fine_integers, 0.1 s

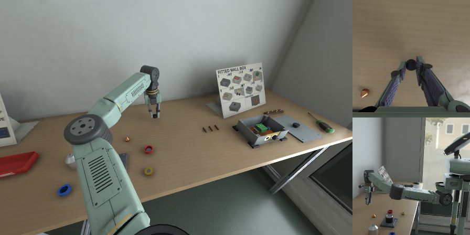R 858 -61 55, 8 1 -100, 1 -100 0, 24. Base. Head -16 37. Camera 239 -23 491, 77 -21 -61, -27 -96 0
85837,-6090,5548,-31343,-112,-1218,2375,0,0,0,-2724,6524

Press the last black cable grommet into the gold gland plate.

82540,-10430,6137,-31348,-125,-2725,0,3,-10,0,-2709,6524
